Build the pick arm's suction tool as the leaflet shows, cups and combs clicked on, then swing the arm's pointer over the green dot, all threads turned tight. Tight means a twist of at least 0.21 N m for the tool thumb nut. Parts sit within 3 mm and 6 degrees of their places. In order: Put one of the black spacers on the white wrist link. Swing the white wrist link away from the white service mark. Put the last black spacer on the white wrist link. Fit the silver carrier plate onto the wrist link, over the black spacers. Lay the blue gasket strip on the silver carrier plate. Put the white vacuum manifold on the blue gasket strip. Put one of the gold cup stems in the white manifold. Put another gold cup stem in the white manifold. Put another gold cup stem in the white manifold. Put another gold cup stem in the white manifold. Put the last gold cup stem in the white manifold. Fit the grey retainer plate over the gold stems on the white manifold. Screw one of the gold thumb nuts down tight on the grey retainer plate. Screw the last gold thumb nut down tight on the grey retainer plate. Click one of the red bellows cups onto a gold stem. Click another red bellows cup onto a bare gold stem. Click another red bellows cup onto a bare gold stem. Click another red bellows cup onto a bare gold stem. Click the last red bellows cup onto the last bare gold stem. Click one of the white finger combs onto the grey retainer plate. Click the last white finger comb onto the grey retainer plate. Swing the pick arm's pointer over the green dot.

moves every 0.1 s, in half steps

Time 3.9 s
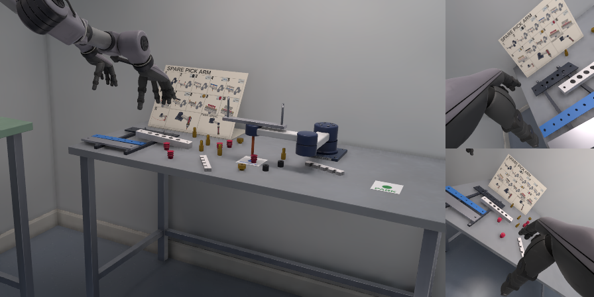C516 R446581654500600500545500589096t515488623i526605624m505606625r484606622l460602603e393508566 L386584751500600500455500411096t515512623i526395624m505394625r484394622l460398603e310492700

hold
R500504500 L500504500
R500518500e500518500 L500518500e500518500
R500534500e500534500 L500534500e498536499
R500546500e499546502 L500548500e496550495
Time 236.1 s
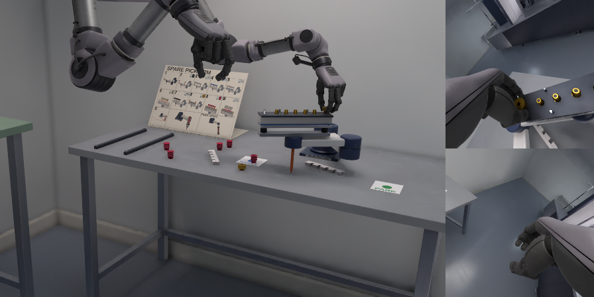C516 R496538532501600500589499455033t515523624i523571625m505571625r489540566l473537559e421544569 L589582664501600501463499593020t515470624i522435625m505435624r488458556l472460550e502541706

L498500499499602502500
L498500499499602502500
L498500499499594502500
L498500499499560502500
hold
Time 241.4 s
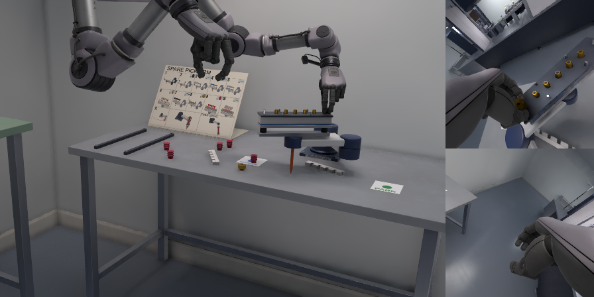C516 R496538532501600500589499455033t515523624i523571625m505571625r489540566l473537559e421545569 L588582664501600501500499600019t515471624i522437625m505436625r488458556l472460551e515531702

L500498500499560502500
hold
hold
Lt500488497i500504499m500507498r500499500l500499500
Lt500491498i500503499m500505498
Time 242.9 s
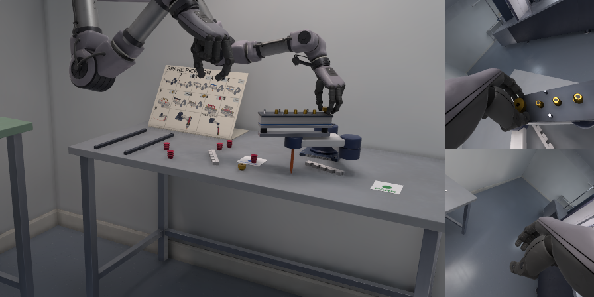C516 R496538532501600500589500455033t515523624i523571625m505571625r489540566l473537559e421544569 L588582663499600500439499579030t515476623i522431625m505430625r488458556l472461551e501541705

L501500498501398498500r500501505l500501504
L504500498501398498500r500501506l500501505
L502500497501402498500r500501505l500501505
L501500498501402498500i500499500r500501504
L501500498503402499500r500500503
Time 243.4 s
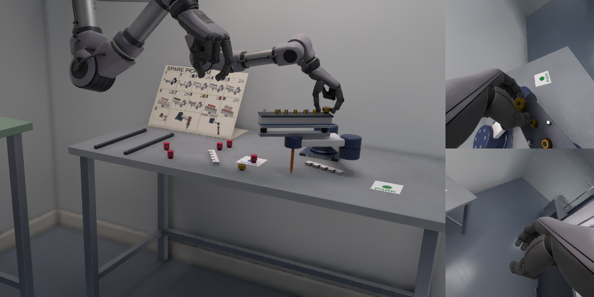C516 R496538532501600500589500455033t515523624i523571625m505571625r489540566l473537559e421544569 L589582663499600498400499498032t515477624i523430625m505430625r489460565l473462559e488546690

L504500498503402499500l500500501
L504498498503400499500
L503500499503400499500
L503500499503402502500
L503498499503402502500t500498500m500501500
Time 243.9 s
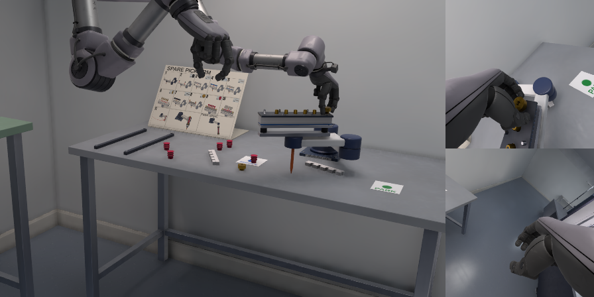C516 R496538532501600500589499455033t515523624i523571625m505571625r489540566l473537559e421545569 L589582663500600499442499419032t515477624i523429625m505430625r489460566l473462559e496538673

L503496502502402501500t500495500i500504500m500505500
L502498504502406501500t500495500
L501498503502438501500t500495500m500505500
L499496502502472501500t500496500i500504500m500499500
L497500501502496501500t500501500
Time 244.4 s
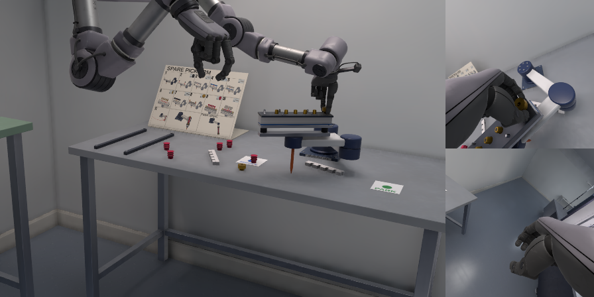C516 R496538532501600500589499455033t515523624i523571625m505571625r489540566l473537559e421545569 L590582663501600499495500400023t515472625i522434625m505433626r489460566l473462559e512523666

L500500500502512501500t500499499i500499500m500501499
L499500497499548502500t501491497i500502499m500506498r500500499l500500499
L499502497499582502500t501484496i500505499m500509498r500500497l500500497
L496502500500596500500t501484495i499507498m500509497
L496502500501602498500t500483495i499507498m500510497r500500497l500500497
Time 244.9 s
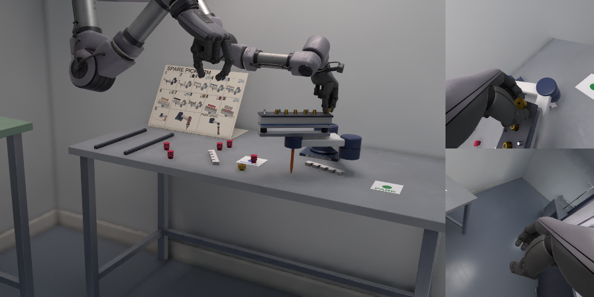C516 R496538532501600500589500455033t515523624i523571625m505571625r489540566l473537559e421544569 L589582663499600499438499421019t516469624i522435625m505434625r489460563l473462557e500535671

L497502501501600498500t500482494i499508497m500511496r500500497l500500498
L497502501500602500500t500481494i499508498l500500498
L497502501498602499500r500500497l500500498
L496500502498602499500m500511496l500499498
L498502503498602499500r500499497l500499498
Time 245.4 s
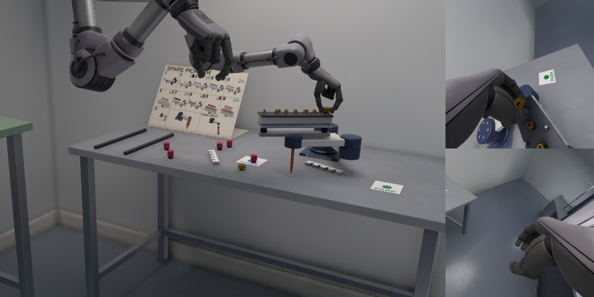C516 R496538532501600500589500455033t515523624i523571625m505571625r489540566l473537559e421544569 L589582663499600500400499496019t515469624i522435625m505434625r489460559l473462554e488546686

L499502502498600499500
L499502502498602499500
L499502502499602502500r500499498l500499499
L499502502499600502500
L501502503497604501500
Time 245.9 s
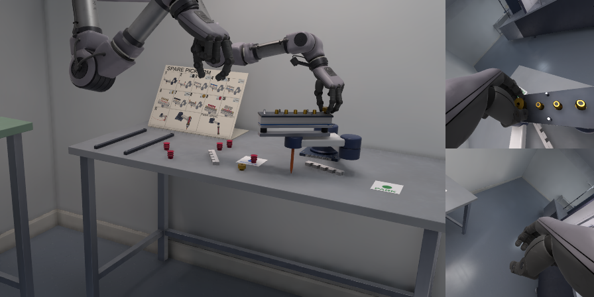C516 R496538532501600500589499455033t515523624i523571625m505571625r489540566l473537559e421544569 L588582664501600501445499584019t515469624i522436625m505434625r488458556l472461552e498543704

L502502501497600501500
L502502501499604502500
L502502501499604502500
L500500500498596503500
L499500497498560503500
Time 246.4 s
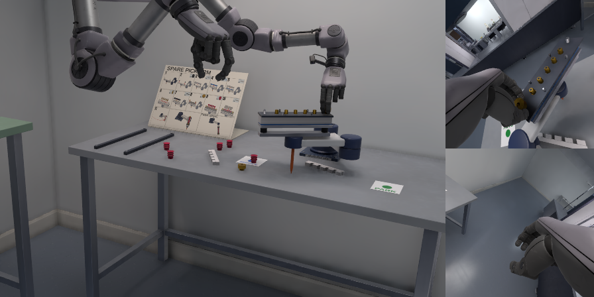C516 R496538532501600500589499455033t515523624i523571625m505571625r489540566l473537559e421545569 L589582664501600500531500595019t516469624i522436625m505434625r488458556l472461552e519527699

L499500497499522502500
hold
hold
Lt500485495i500505498m500508497r500499500l500499499
L498500496499502502500t500495499i500502500m500503499l500500499
L498500496499494502500t500501500i500499500m500499500r500501500l500501500
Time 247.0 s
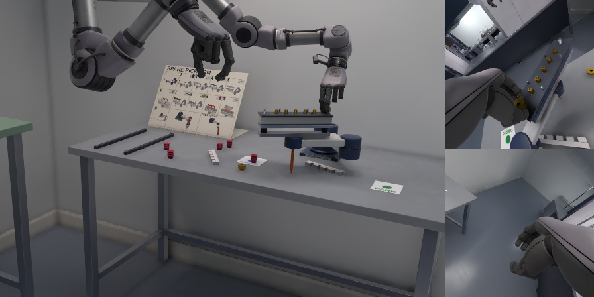C516 R496538532501600500589499455033t515523624i523571625m505571625r489540566l473537559e421544569 L589582664501600500535500594019t515470624i522436625m505434625r488457556l472460551e522524697

L499502497500478500500r500501500l500501501
L499502497502446501500i500499500m500499500
L499502497500416500500t500500499i500498500m500499500
L497502498500404500500t500501500i500497500m500497500
L497500498497400501500t501502500i500496500m500496500
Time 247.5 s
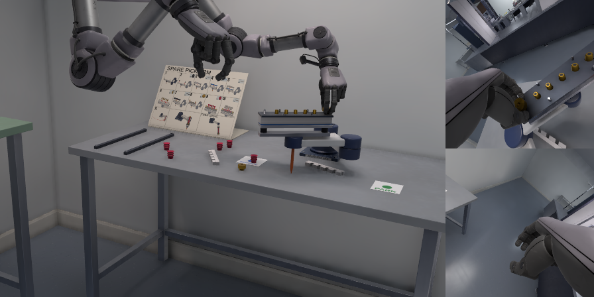C516 R496538532501600500589500455033t515523624i523571625m505571625r489540566l473537559e421544569 L589582664500600501489499599025t515473624i522433625m505432625r488458556l473461552e509536705

L500500496498400499500t501502500
L501500498498400499500t500503500i500499500m500499500r500501504l500501503
L501500498501400498500r500501505l500501505
L503500499501400498500i500499500r500501508
L502500497501400498500i500499500l500500504
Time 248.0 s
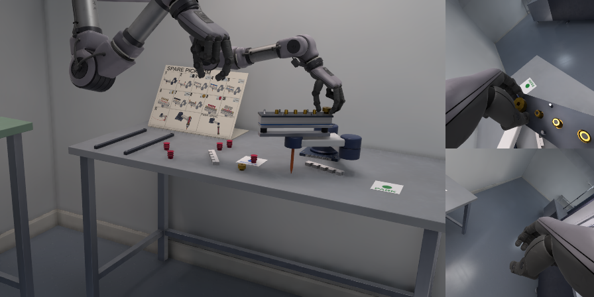C516 R496538532501600500589500455033t515523624i523571625m505571625r489540566l473537559e421544569 L588582663499600500414500551031t515476624i523430625m505429625r489459560l473462556e491546697

L501502498503402499500r500501504
L504500498503400499500r500500502l500500502
L504500498503400499500
L503500499503400499500r500500501
L503500499502400501500
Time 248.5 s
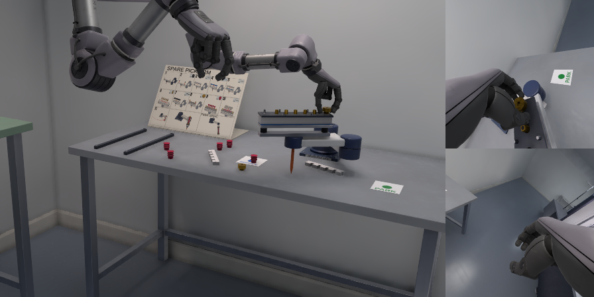C516 R496538532501600500589499455033t515523624i523571625m505571625r489540566l473537559e421545569 L589582663500600499408499461032t515476624i523429625m505429625r489460565l473462559e490543679

L504498500502400501500
L504498500502402501500t500499500m500502500
L502498501502400501500t500496500i500504500m500505500
L501498503503406502500m500505500
L501498503503438502500t500496500i500504500m500505500
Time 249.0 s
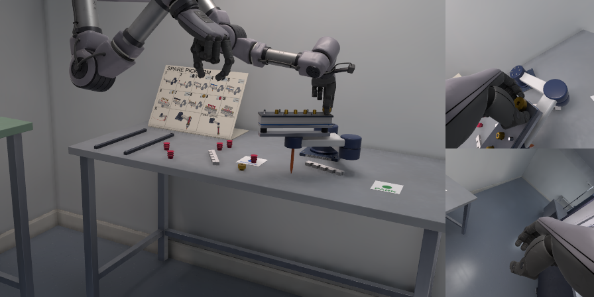C516 R496538532501600500589499455033t515523624i523571625m505571625r489540566l473537559e421545569 L590583663501600499475499403027t515474624i522431625m505432625r489460566l473462559e509527667

L499498502502472501500t500496500i500504500m500500499
L497500501501494503500t500499500i500504500
L500498500501512503500t500497499i500501500m500503499
L498500499500548500500t500489497i500504498m500508498r500500498l500500499
L498502496498582499500t501488497r500500497l500500497
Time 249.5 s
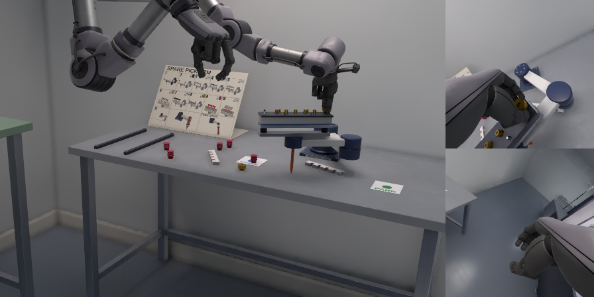C516 R496538532501600500589499455033t515523624i523571625m505571625r489540566l473537559e421544569 L590582663500600500479500402022t515471624i522435625m505434625r489460566l473462559e508527668

L497502498500598500500t501488497i500505499m500508498r500500497
L498502499500600500500t500487496i500506499m500509497r500500497l500500498
L497502501501602498500t500485495i499507498m500510496r500500497l500500498
L496502500499600497500t500483495i499508498m500511496r500500497l500500498
L496502500498602499500t500482494r500500497l500500498
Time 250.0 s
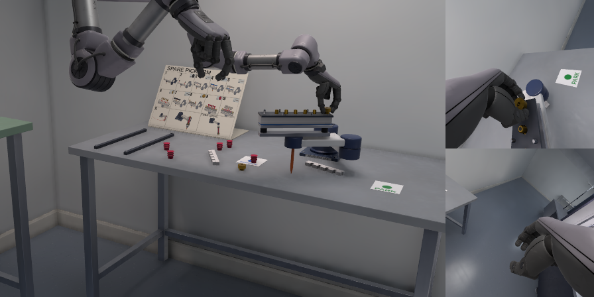C516 R496538532501600500589500455033t515523624i523571625m505571625r489540566l473537559e421544569 L589582663500600500413500451019t517470624i522436625m505434625r489460561l473462555e490543680

L497502501500600500500r500499497l500499498
L497502501500600500500l500499498
L497502501498602499500
L497502501497604501500t499483494r500499498l500499498
L497502501499604502500
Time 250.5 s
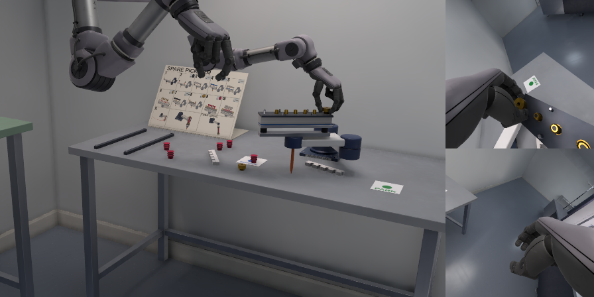C516 R496538532501600500589500455033t515523624i523571625m505571625r489540566l473537559e421544569 L589582663500600501409500541019t516469624i522436625m505434625r488459557l473461552e492546698

L499502502499602502500
L499502502497602501500
L499500502497600501500
L501500503499604502500
L501502503499602502500
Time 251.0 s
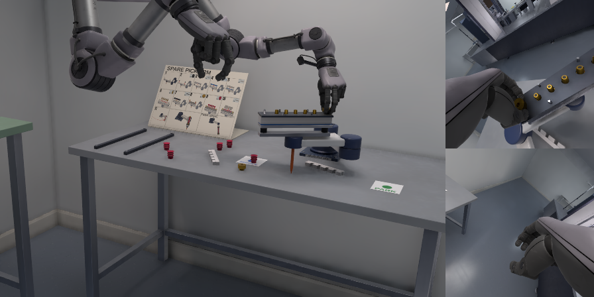C516 R496538532501600500589499455033t515523624i523571625m505571625r489540566l473537559e421545569 L588582664501600501481500598019t515470624i522437625m505435625r488458556l472460551e510535705

L502500501499594502500
L500500500501558503500
L498500499501522503500
hold
Lt500485496i500505499m500509497r500499500
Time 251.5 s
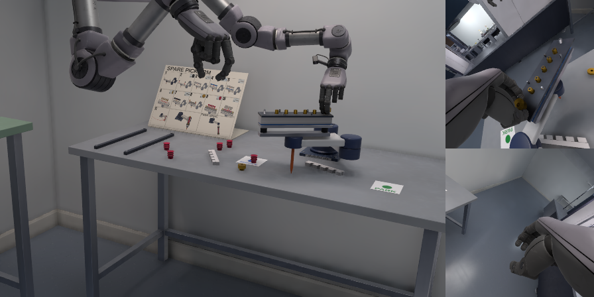C516 R496538532501600500589499455033t515523624i523571625m505571625r489540566l473537559e421545569 L589582664501600500535500594019t515470624i522437625m505435625r488458556l472460551e522525697

Lt500488497i500504499m500507498
L499500497500502500500t500496499i500501499m500503499
Lt500500499i500499500m500499500r500501500
L498500499500494500500
L500500500500478500500t500500499i500499500m500499500
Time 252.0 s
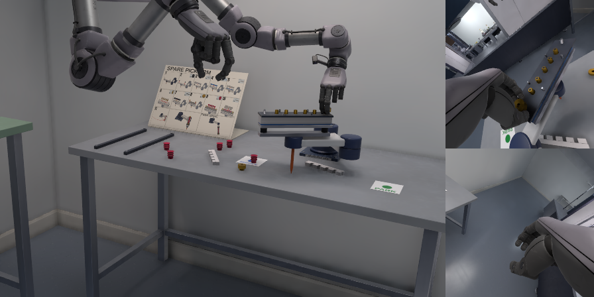C516 R496538532501600500589499455033t515523624i523571625m505571625r489540566l473537559e421544569 L588582664500600500532500595023t515473624i522436625m505434625r488458556l472460551e521525697

L500502500500446500500i500499500m500499500
L499502497500416500500t500502500i500497500m500497500
L498502499500402500500i500496500m500496500
L499500497498400499500t500502501m500498500
L499500497498400499500m500499500r500501503l500501502
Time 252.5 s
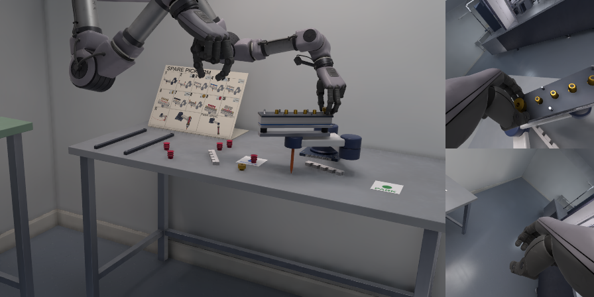C516 R496538532501600500589500455033t515523624i523571625m505571625r489540566l473537559e421544569 L588582663499600500454499589030t515475624i522431625m505430625r488458556l472460551e504539706

L499500497498398499500r500501505l500501504
L501500498499400497500t500501500i500499500r500501507l500501505
L504500498501402498500r500501506l500501505
L504500498503398499500r500500505l500501504
L501500498503400499500r500500503l500501503
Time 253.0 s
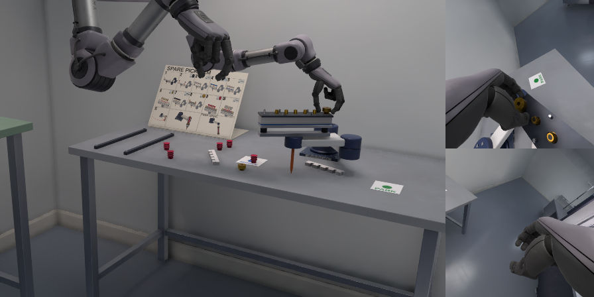C516 R496538532501600500589499455033t515523624i523571625m505571625r489540566l473537559e421544569 L589582663499600499401499514032t515477624i523430625m505430625r489460565l473462558e489546693

L501500498503400499500
L503500499503402499500
L504500498503402499500
L503500499502400501500
L503500499502400501500
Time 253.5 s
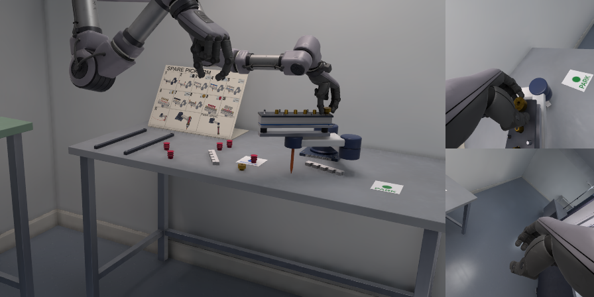C516 R496538532501600500589499455033t515523624i523571625m505571625r489540566l473537559e421545569 L589583663500600498430499429031t515477624i523430625m505430625r489460566l473463559e493541676

L503500499503398502500
L502500501503400502500
L501498503503406502500
L498498503502442501500
L498498503502478501500
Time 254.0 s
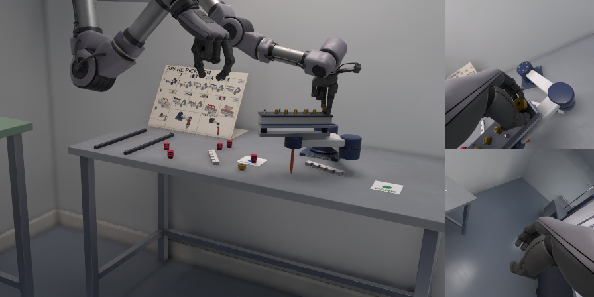C516 R496538532501600500589499455033t515523624i523571625m505571625r489540566l473537559e421545569 L590583663501600500495500400032t515477624i523430625m505430625r489460566l473463559e512524666

L496500502501496503500
Lt500499500m500502500
Lt500495500i500503500m500505500
Lt500492500i499507500
Lt500496500i499508500m500505500
